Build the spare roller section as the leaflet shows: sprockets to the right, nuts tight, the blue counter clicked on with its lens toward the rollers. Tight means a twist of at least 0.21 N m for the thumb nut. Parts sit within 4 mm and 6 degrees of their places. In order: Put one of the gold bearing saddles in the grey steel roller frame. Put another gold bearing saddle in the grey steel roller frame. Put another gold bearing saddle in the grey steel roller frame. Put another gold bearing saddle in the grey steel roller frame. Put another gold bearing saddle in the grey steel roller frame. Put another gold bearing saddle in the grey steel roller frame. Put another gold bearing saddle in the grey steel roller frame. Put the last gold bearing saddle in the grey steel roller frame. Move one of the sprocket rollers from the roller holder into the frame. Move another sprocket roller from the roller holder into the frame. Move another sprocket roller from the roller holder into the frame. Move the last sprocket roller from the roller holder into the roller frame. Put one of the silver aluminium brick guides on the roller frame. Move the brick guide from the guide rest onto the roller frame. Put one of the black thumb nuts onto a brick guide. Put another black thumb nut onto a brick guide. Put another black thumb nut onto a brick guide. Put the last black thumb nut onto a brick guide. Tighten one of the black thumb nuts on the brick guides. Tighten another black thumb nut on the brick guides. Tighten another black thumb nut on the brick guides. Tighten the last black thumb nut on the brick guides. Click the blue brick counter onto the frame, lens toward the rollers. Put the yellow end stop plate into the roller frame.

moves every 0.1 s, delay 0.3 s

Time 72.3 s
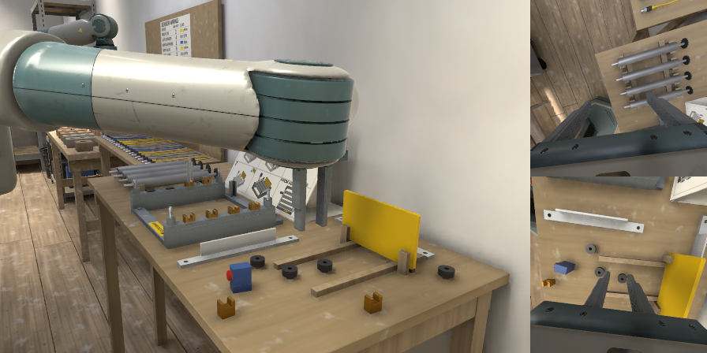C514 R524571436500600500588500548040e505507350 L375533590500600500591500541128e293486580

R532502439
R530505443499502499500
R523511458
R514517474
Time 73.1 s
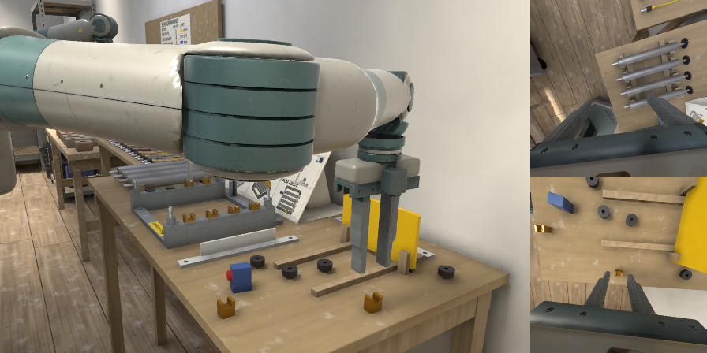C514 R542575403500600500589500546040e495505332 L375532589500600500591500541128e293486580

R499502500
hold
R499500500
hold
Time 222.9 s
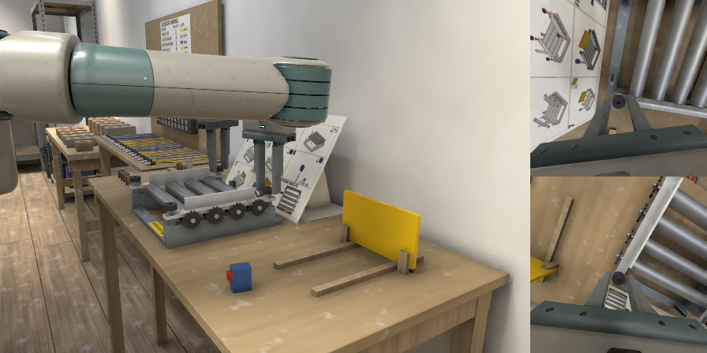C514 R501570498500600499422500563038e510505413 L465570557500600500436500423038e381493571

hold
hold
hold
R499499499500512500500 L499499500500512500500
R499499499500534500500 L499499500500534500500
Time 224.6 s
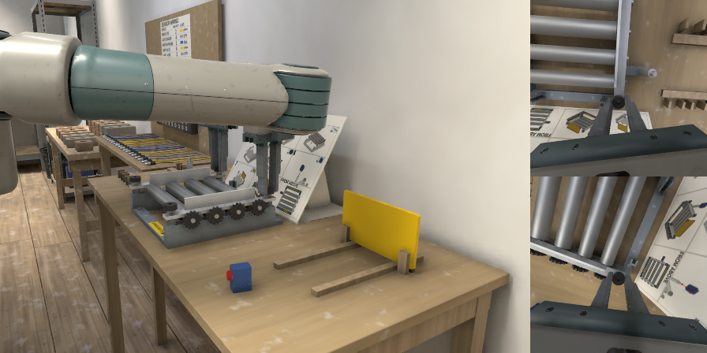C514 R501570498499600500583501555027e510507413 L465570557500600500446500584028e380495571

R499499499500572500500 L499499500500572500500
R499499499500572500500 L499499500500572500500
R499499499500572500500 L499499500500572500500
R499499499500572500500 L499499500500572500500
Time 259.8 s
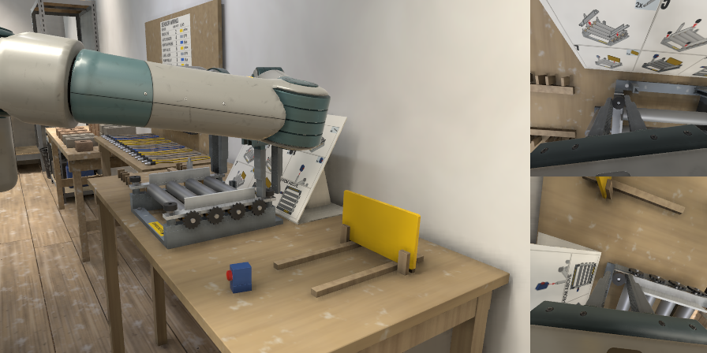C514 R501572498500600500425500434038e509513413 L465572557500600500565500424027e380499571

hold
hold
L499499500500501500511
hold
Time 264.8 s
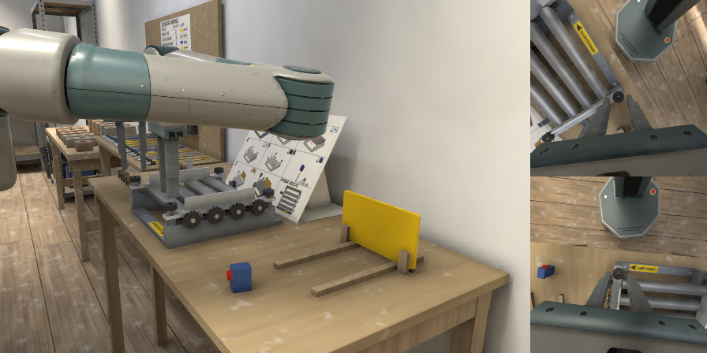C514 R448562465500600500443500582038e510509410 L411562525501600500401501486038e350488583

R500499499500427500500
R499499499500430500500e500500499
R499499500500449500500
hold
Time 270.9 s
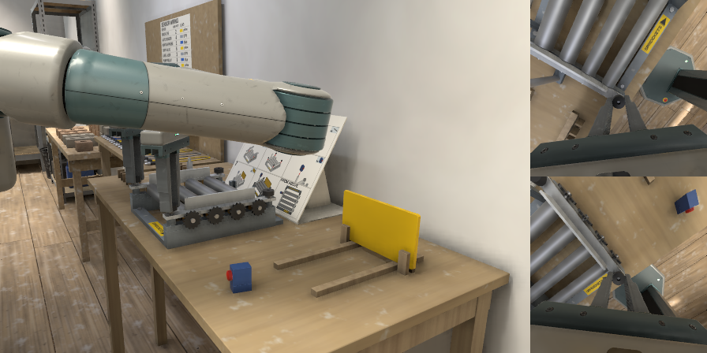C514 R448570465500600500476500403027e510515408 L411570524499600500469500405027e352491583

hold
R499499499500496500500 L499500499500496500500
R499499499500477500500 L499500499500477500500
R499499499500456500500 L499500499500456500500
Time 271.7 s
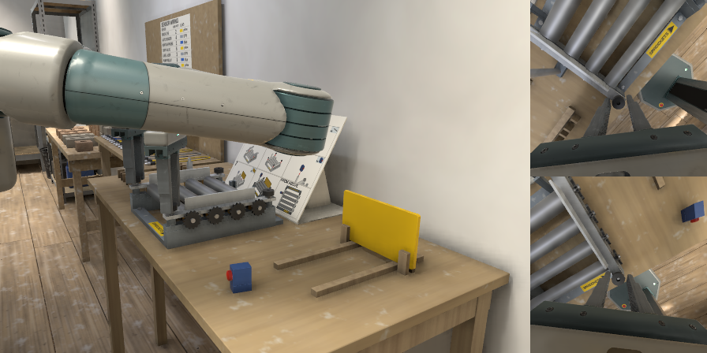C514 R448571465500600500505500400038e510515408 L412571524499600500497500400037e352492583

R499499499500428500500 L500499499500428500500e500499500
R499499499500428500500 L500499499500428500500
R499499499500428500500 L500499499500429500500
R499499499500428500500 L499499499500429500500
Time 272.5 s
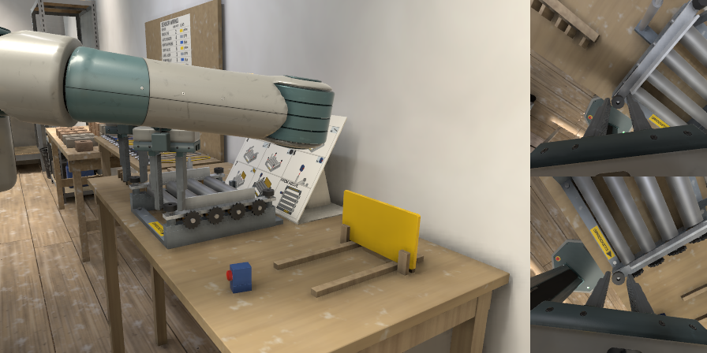C514 R448570465500600500600500508038e510512408 L412570524500600499600500499037e351492583

R499500499500428500500e501496499 L499499499500428500500e500501500
R499500500500428500500 L499499499500428500500
R499499499500428500500 L500499500501428500500
R499499499500428500500 L500499499500429500500e501501500
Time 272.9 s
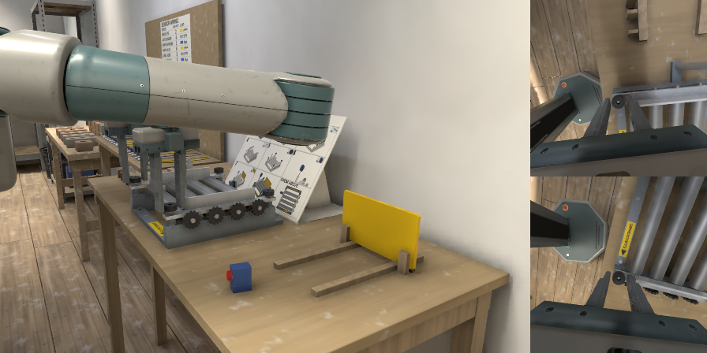C514 R448570465500600500564500577038e510511408 L412570524500600500570500572037e351492583

R500499499500428500500 L500500499500429500500
R500499499499429500500e501495500 L499499499500428500500
R500499500499429500500 L499499500500428500500
R499499500500429500500 L499499500500428500500e502501499
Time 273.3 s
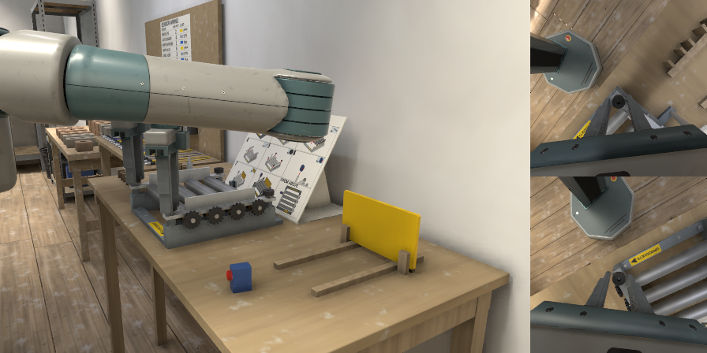C514 R448570465500600500488500599038e511510408 L412570524500600500497500600037e351492583

R499500500500428500500 L499500499500428500500
R499499499500428500500 L499499499500428500500
R499499499500428499500 L499499499500429500500e503501498
R499499499500432500500 L499499499500432500500
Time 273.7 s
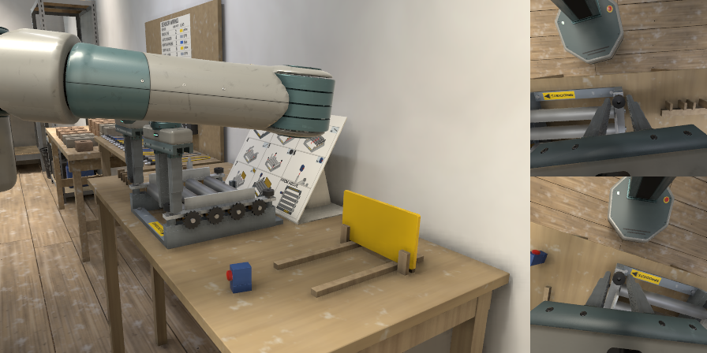C514 R448570465500600499421500561038e511508408 L412570525500600500426500567037e351493583

R499499500500451500500 L499499499500451500500
R500499500500472500500 L499499499500472500500
hold
hold
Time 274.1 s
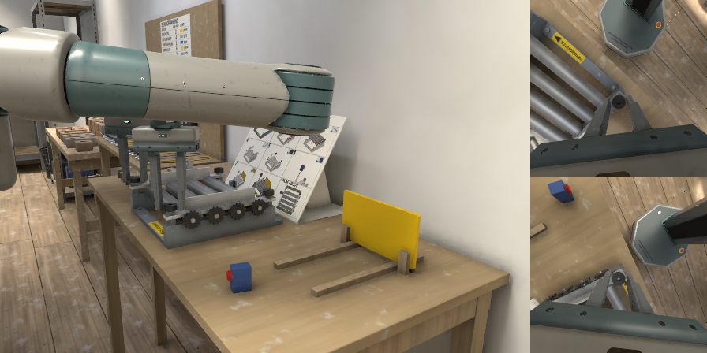C514 R448570465500600500401500487038e511508409 L412570524500600500400500495037e351493583

hold
R499499499
Re500498500
hold
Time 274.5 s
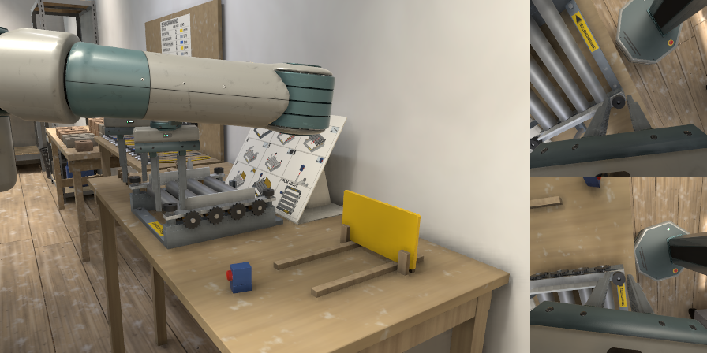C514 R448570465500600500404500471038e511508409 L412570524500600500402500479037e351493583

hold
R499500499500500500481 L500499499500500500482
hold
hold
hold
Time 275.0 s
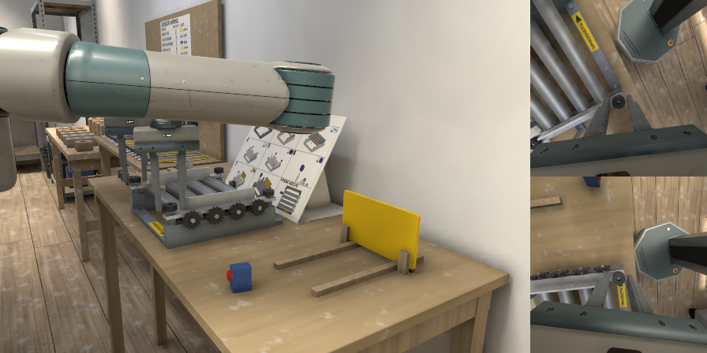C514 R448570465500600500404500471038e511507409 L412570524500600500402500479037e351493583

R499500499500504500500 L500499499500504500500
R499500499500523500500 L500499499500523500500
R499500499500544500500 L500500499500544500500e502499499
R499500499500561500500 L500500499500561500500
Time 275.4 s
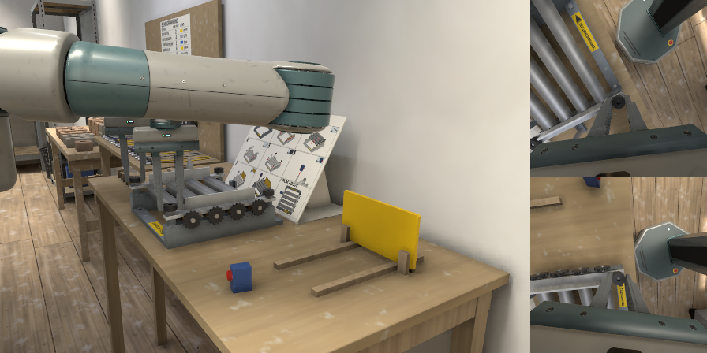C514 R448570465501600500404500472029e511507409 L411570524500600500402500480029e351493583

R499500499500568500500e500501500 L500500499500569500500
R499500499500571500500 L500500499500572500500
R499500499500572500500 L500500499500572500500e499498501
R500500499500572500500 L500500499500572500500
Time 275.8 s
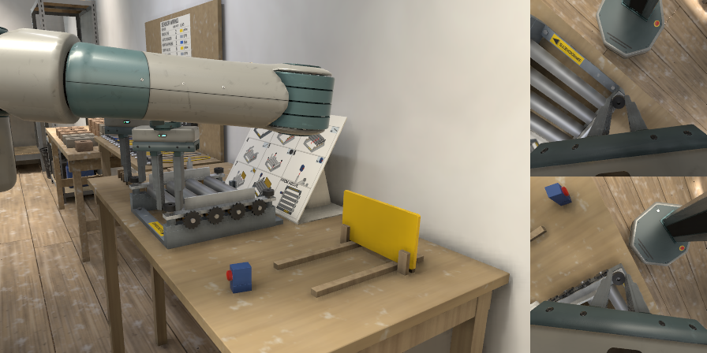C514 R448570465500600499404501528029e511508409 L411570524500600500406500535029e351493583

R500500499500572500500 L500500499500572500500
R500500499500572500500 L500500499500572500500e499499501
R500500499500572500500 L500500499500572500500
R500500499500572500500 L500500499500572500500
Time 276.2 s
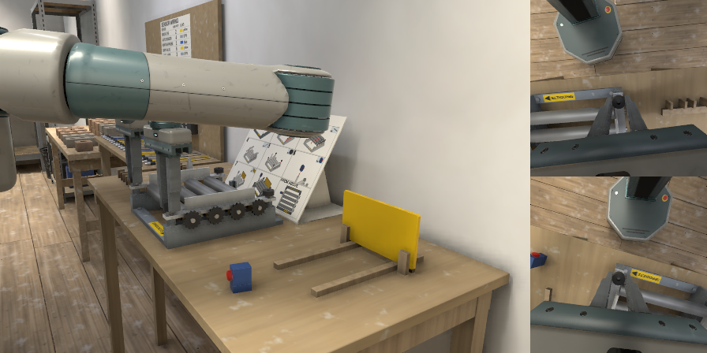C514 R448570465500600499453501588029e511509408 L411570524500600500460500592029e351492583

R500500499500572500500e500503499 L500500499500572500500e501499501
R499500499500572500500 L500500499500572500500
R499500499500571500500 L500500499500572500500
R499500499500571500500 L500500499500572500500e499500501
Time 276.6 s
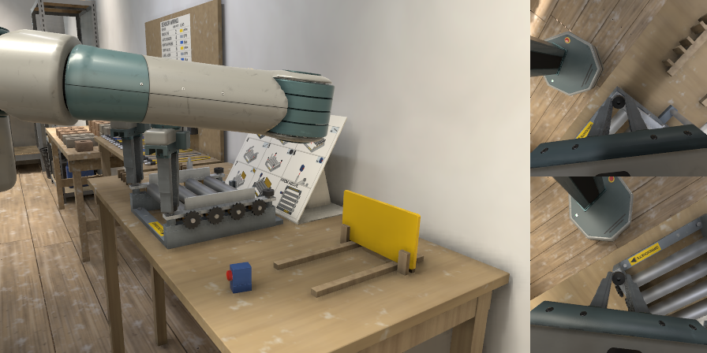C514 R448570465499600499532501595029e510511408 L411571524500600500539500592029e351492583

R499500499500571500500 L500500499500572500500
R499500499500572500500 L500500499500572500500
R499500499500572500500e500503499 L500500499500572500500e500499500
R499500499500572500500 L500500499499572500500
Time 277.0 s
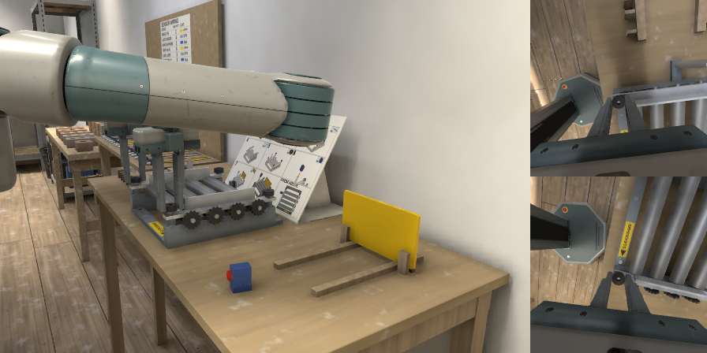C514 R448570465499600500590501543029e510512408 L411571524500600500593500536029e351492583

R499500499500572500500 L500500499500572500500
R499500499500572500500 L500500499500572500500e501499500
R499500499500572500500 L500500499500572500500
R499500499500572500500e499504501 L500500499500571500500
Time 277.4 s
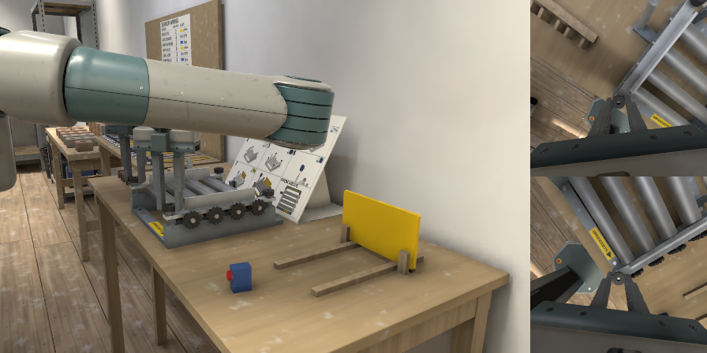C514 R448571465499600500593501465029e510513408 L411571524500600500590500457029e351492583

R499500499500571500500 L500500499500571500500
R499500499500571500500 L500500499500572500500e501500500
R499500499500568500500 L500500499500568500500
R499500499500550500500 L500500499500550500500
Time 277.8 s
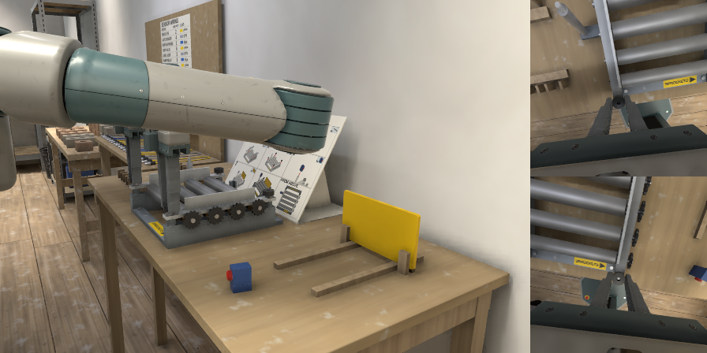C514 R448571465500600501548501412029e510514408 L411571524500600500541500409029e352491583

hold
hold
hold
hold
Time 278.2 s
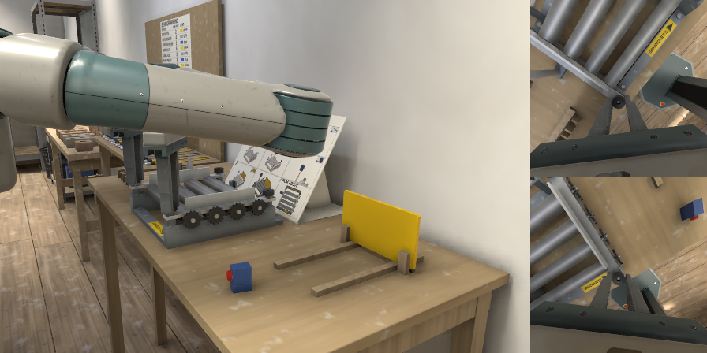C514 R448571465500600500479500402029e510516408 L411571524499600500471500404029e352491583

hold
R499500499500500500510 L500500499500500500510
R499500499500500500509 L500500499500500500509
hold
hold
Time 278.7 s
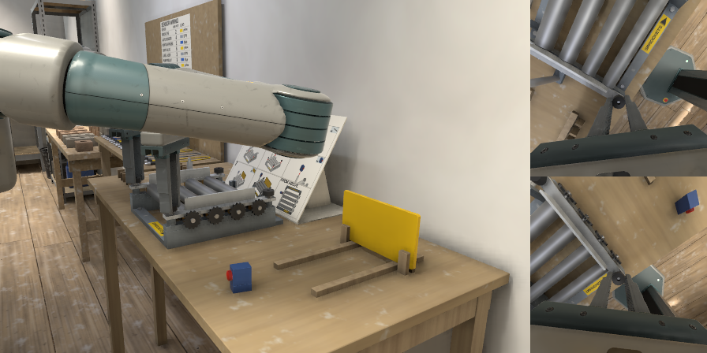C514 R448571465500600500477500403029e510516408 L411571524499600500469500405029e352491583

R500499499500488500500 L499499499500488500500
R499499499500467500500e501496498 L499499499500466500500e500499500
R500499500500447500500 L499499499500446500500
R499499500500434500500 L499499500500434500500
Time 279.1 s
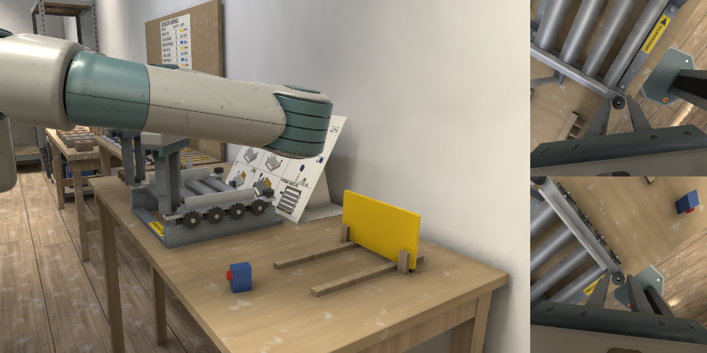C514 R448571465500600500477500403038e510516408 L412571524499600500469500405038e352491583

R500499500500430500500 L499499499500430500500e498502501
R499499499500429500500 L499499500500429500500
R499499499500429500500e501494499 L500499499500428500500
R499499499500428500500 L500499499500428500500
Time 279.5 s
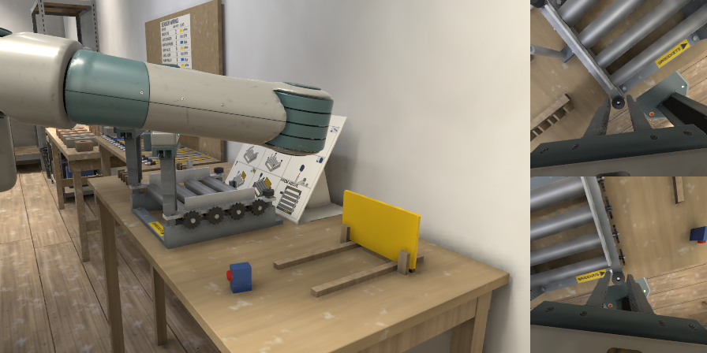C514 R448571465500600500533500406038e510515408 L412571524499600500525500403038e352491583

R499499499500428500500 L499499499500428500500e498500501
R499500499500428500500 L499499499500429500500
R499499499500428500500 L499499500501429500500
R499499499500428500500 L500500499501428500500e500500501
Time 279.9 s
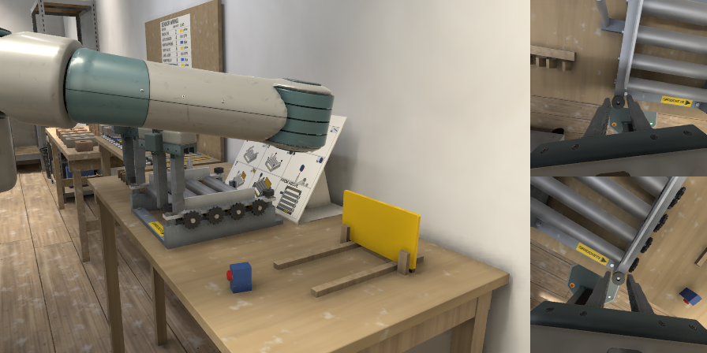C514 R448571465500600500586500449038e510513408 L412571524500600499582500443038e352492583

R500499499500428500500e501494499 L500500499500428500500
R500499499500429500500 L499499499500428499500
R499499499500429500500 L499499499500428499500
R499499499500429501500 L499499499500428500500
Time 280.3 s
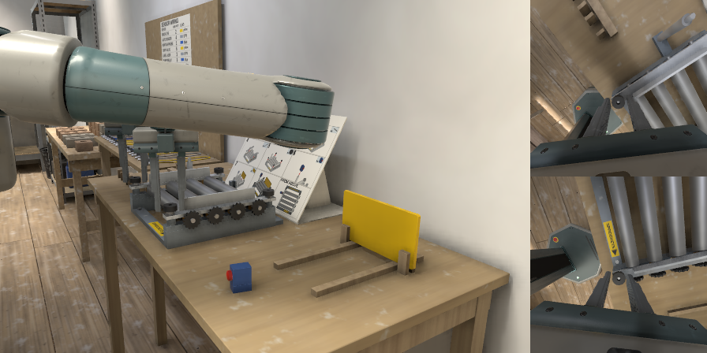C514 R448571465500600500593500537038e510512408 L412571524500600500596500529038e352492583

R499500500500428500500 L499500500500428500500e502502499
R500500500500428500500 L499499500500429500500
R499500500500428500500 L499499500500429500500
R499499499500428500500e500494501 L499499499500429500500e501501500
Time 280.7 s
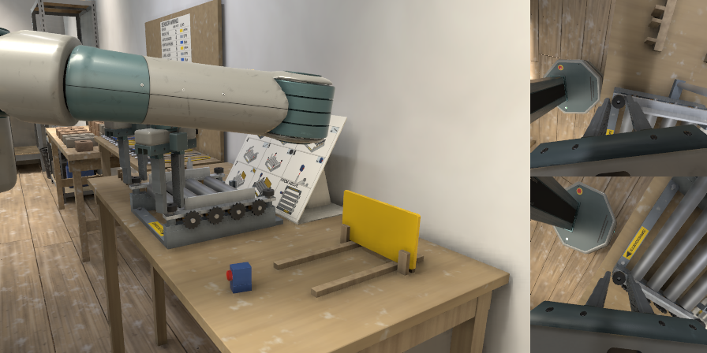C514 R448571465500600500547500588038e510511408 L412571524501600500554500584038e351492583

R499499499500428500500 L499499499500428500500
R500499499500428499500 L500499499500428500500
R500499499500429499500 L499499499500428500500e502502499
R499499499500429500500 L499500499500428500500
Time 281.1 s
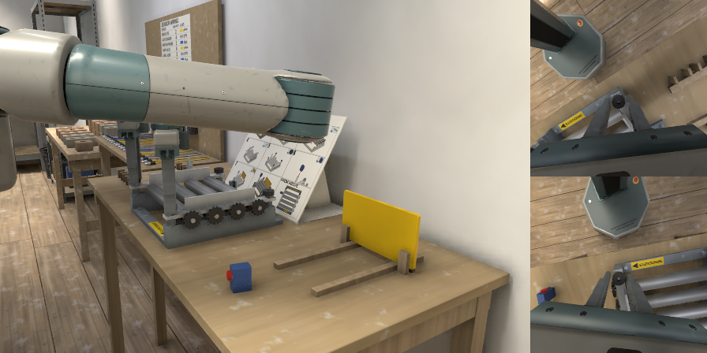C514 R448571465500600500460500591038e511509408 L412571524500600500467500595038e351493583

R499499500500429500500 L499500499500428500500
R499499500500428500500e500495500 L499500499500429500500e502501499
R499499500500440499500 L500499499500441500500
R499499499500461499500 L500499500500462501500
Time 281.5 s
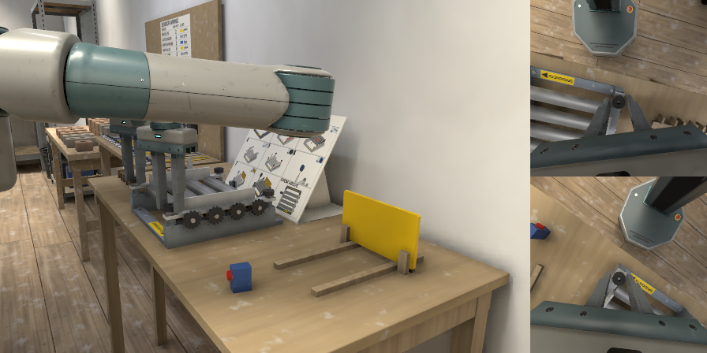C514 R448571465500600500406500534038e511508408 L412571524500600500409500541038e351494583

hold
L499499499500494500500
L499499499
hold
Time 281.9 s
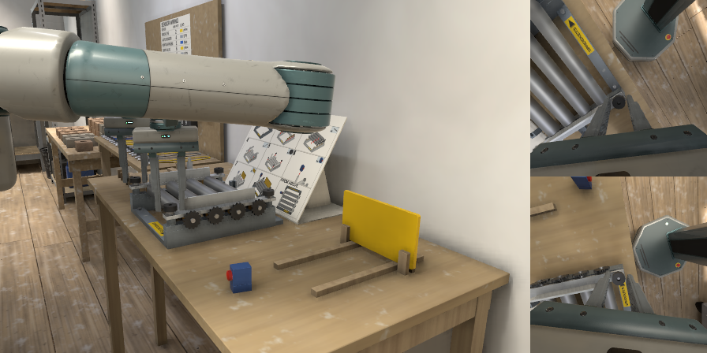C514 R448571465501600500404501474038e511507409 L412571524500600500402500482038e352493583

hold
R500499500500500500482 L499499499500500500481
hold
hold
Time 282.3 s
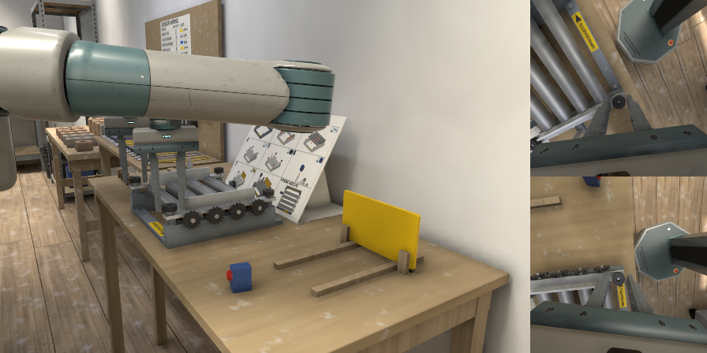C514 R448571465501600500404501471038e511507409 L412571524500600500402500479038e351493583

hold
R499500499500504500500 L500499499500504500500
R499500499500523500500 L500499499500523500500
R499500499500544500500 L500499499500544500500
